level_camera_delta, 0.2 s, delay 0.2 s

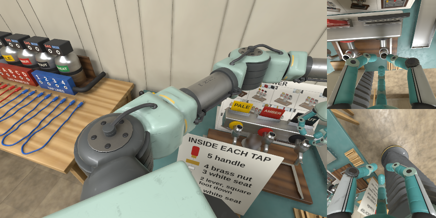R 441 294 -173, 0 100 0, -97 0 -26, 24, tips 0 -20 147, 17 10 147, -17 10 146. L 484 422 306, 0 100 0, 99 0 15, 27, tips 0 21 146, 18 -10 146, -19 -11 146. Base. Head 67 44. Camera 664, 0 70 72, 100 1 0

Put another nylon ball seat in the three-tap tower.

R499500500500500500499t500500500i499500500m500500500 L406477531500499501501t500500500i500500500m500501500 B500500500 E499500
